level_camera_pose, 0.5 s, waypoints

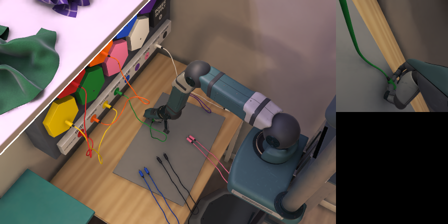R -50 1487 943, 9 96 28, -94 -1 34, 3, tips 18 33 106, 18 57 107, 6 44 67. Base. Camera 1493, 1 83 55, 100 -1 0
R488872486509596528406499534003t500500500i500500500m500500500 B500500500

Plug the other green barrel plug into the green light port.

R487871486502582557400499505001i500498499
